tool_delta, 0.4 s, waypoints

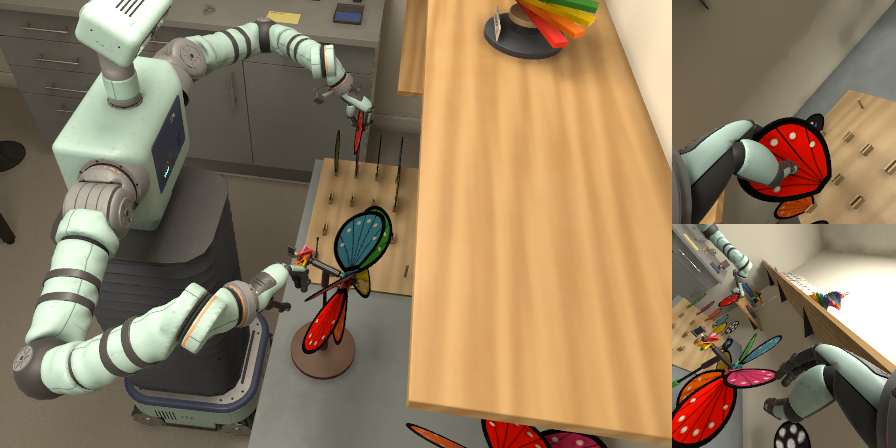R -44 746 496, 43 88 21, 55 -44 71, 26, tips 13 20 104, 20 59 106, 5 58 105. L 93 919 1139, 2 100 0, -99 2 17, 0, tips 15 -35 103, 20 -45 105, 5 -43 104. Base. Camera 1994, 3 75 66, 100 -3 0

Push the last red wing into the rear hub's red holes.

R499500500500500500501t500500500i500500500m500500500 L613508421501503529500t507456459i492528481m497525479 B500500500
